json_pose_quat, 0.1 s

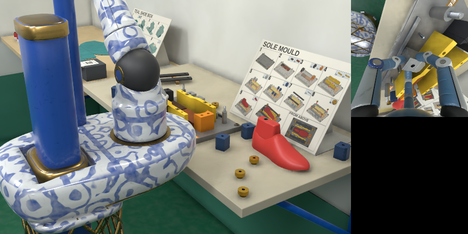R 294 349 888, 31 0 -95, 95 2 31, 29, tips 0 -18 144, 22 10 145, -23 10 145. Base. Camera -401 -962 1487, 47 79 -40, 86 -51 -1
{"arm": {"position": [0.294, 0.349, 0.888], "rotation": [0.109, 0.693, 0.704, 0.109], "gripper": 0.029, "thumb": [0.000, -0.018, 0.144], "index": [0.022, 0.010, 0.145], "middle": [-0.023, 0.010, 0.145]}, "base": [0.000, 0.000, 0.000]}

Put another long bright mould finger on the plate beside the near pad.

{"arm": {"position": [0.294, 0.348, 0.882], "rotation": [0.109, 0.693, 0.704, 0.111], "gripper": 0.013, "thumb": [0.000, -0.016, 0.143], "index": [-0.013, 0.006, 0.125], "middle": [0.013, 0.005, 0.125]}}
